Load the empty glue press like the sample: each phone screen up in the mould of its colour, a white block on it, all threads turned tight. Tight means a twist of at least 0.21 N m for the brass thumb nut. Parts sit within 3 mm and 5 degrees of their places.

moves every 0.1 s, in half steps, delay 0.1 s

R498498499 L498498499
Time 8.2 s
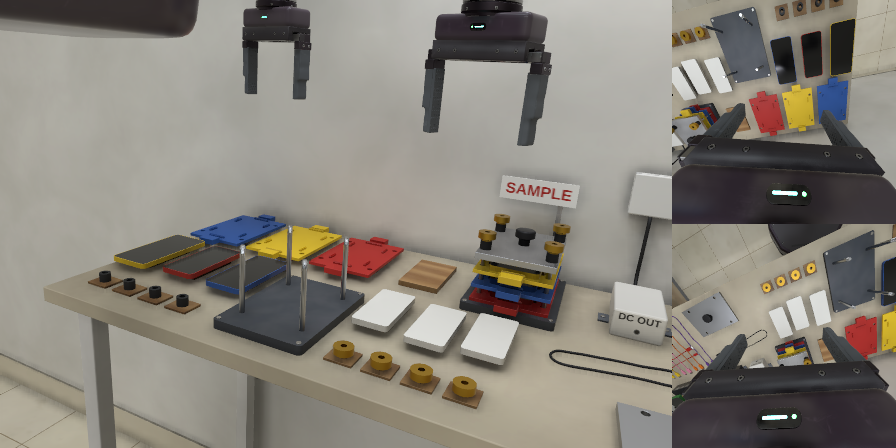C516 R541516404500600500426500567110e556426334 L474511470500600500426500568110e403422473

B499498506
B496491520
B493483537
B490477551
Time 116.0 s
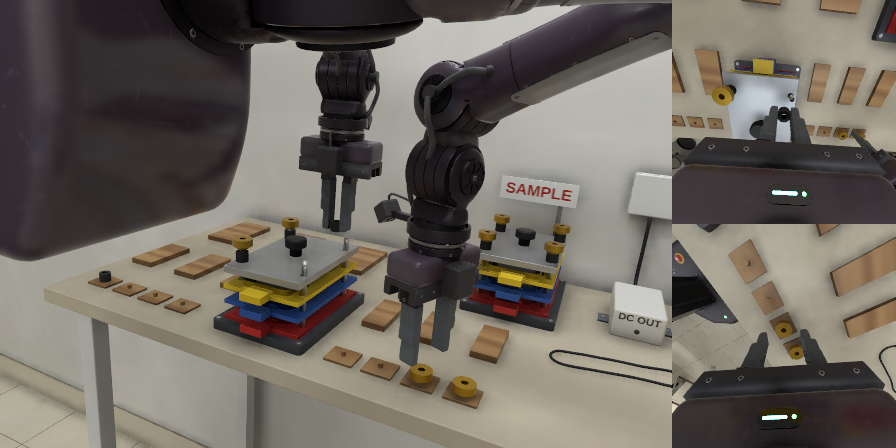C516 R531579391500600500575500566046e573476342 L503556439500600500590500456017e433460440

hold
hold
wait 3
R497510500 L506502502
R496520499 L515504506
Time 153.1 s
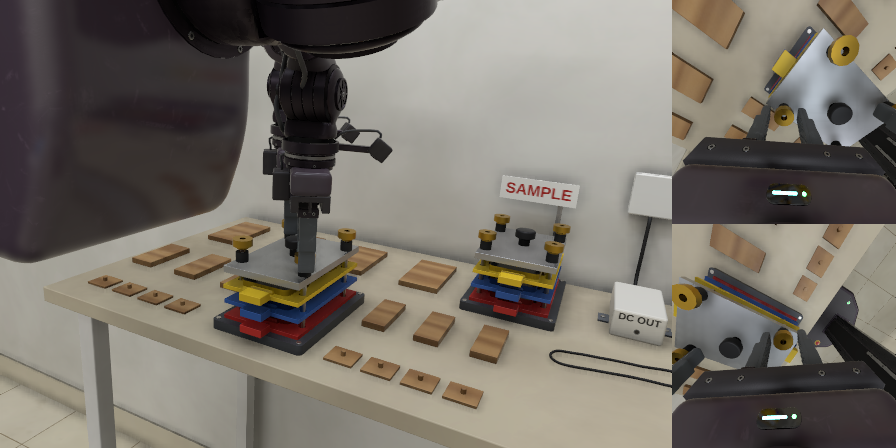C516 R493561413500600500522500402038e548456378 L484562452500600500522499402038e416462447

R500498497500392500500e484476501 L500498497502392501500
R500500497500392500500 L500500497500394500500
R498498499500394500500 L498500499500394500500e500512503
R498498499500394500500 L498498499500392500500e504496498
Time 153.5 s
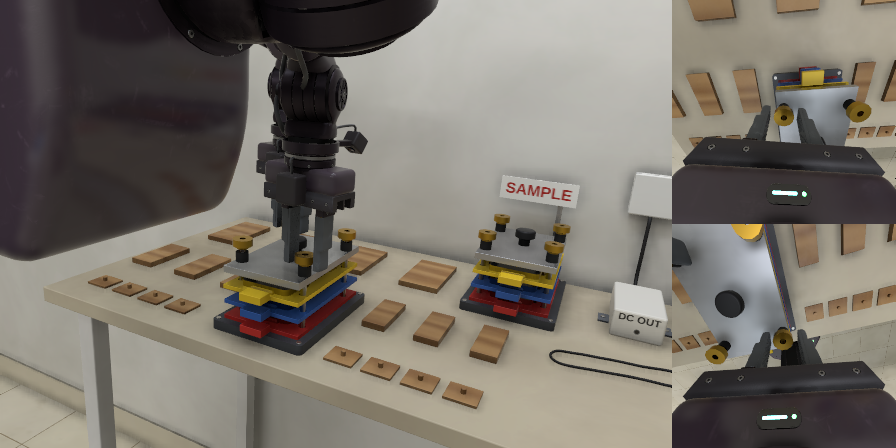C516 R493562413500600500587500451038e545451378 L484562452500600500587500450038e415467449

R500498497500392500500 L500496497501392498500e504496498
R500498497502392501500 L500498497500392500500e506502499
R500500497502394501500 L500500497500394500500e506502499
R500500497500394500500e474474501 L500500497500394500500e506500499
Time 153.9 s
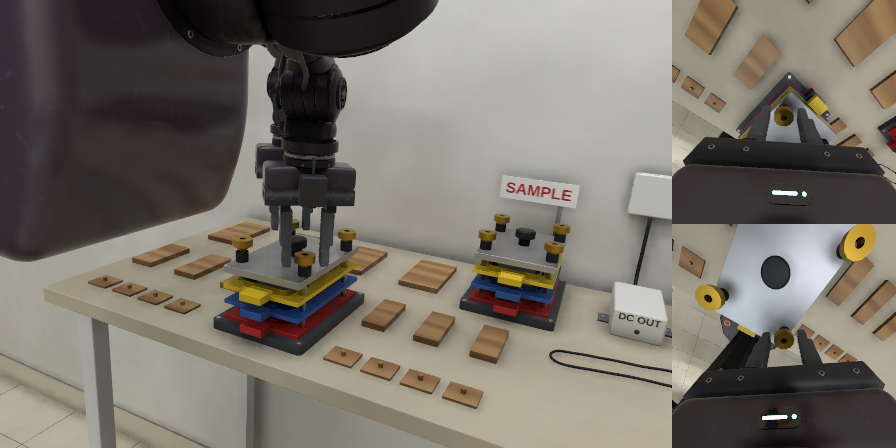C516 R493561412500600500595500531038e541445377 L484561452500600500595500531038e415466448

R498498499500392500500 L498498499500392500500e503502500
R498498499500392500500 L498498499500392500500e503502500
R500498497500392500500e494498501 L498498496500392500500e504504501
R500498500500392500500e503504502 L500498497500392500500e506500499
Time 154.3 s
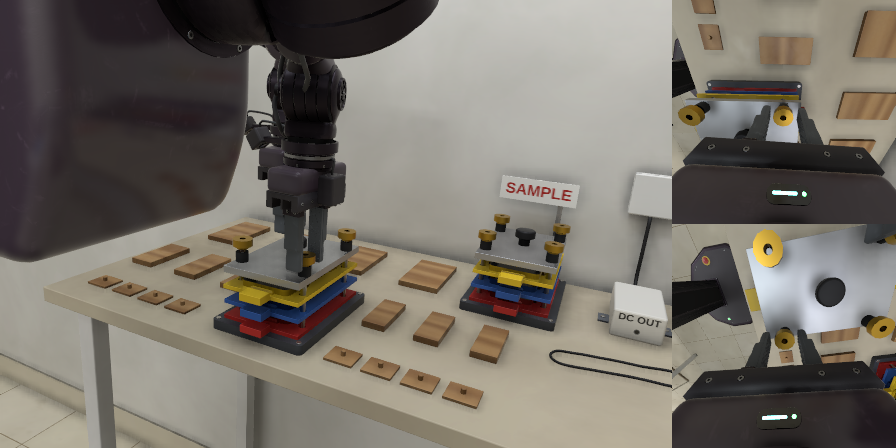C516 R493561412500600500541500591038e535439377 L484561452500600500541500591038e415466448

R500500500500394500500e503506502 L500500497500392500500e504504501
R500500497500394500500e499502502 L500498497500394500500e506502499
R500498497500392500500e502502501 L498498499500394500500e502508501
R500498497500392500500 L498498499500392500500e503500500
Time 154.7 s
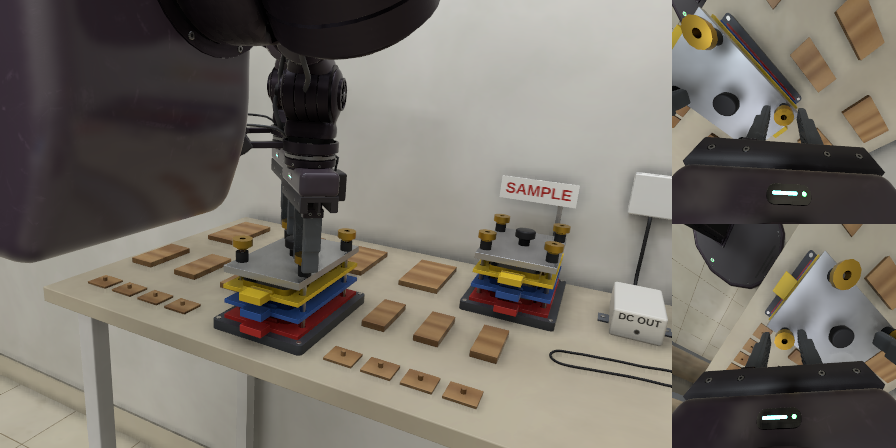C516 R493562413500600500460500592038e535440377 L484561452500600500460500592038e415467448

R498500499500402500462 L500500497500400500462
R498498499500442500500 L500498497500442500500
hold
R500500497500502500500 L498498499500502500500
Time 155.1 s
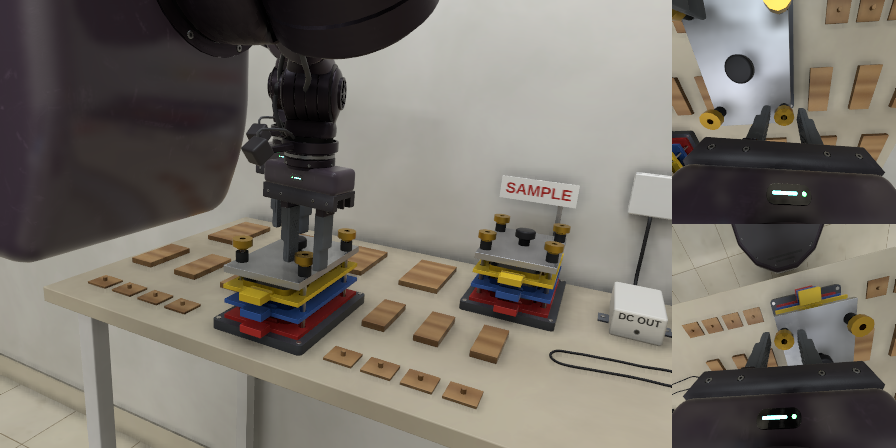C516 R493561413500600500417500556035e533438377 L484561452500600500417500556038e415468449

R500500497500516500500 L500500497500516500500e504492498
R500500497500556500500 L498500499500556500500
R500500497500596500500 L498500499500596500500
R500500497500612500500 L498500499500612500500e510472490
